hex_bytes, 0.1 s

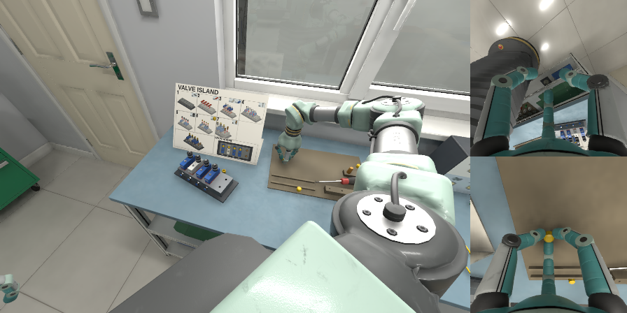R 225 600 569, 0 100 0, 73 0 -68, 14, tips 0 -14 147, 13 8 147, -14 8 147. L -454 434 32, 0 100 -1, -93 0 37, 41, tips 0 28 146, 25 -14 147, -25 -15 147. Base. Head -38 46. Camera 1394, 0 72 70, 100 0 0

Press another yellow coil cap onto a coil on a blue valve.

800800800800800800FFF8008207E97D27E57E382E7EB7E3800800800800800800B4F800800800800800800800800800800800800800800
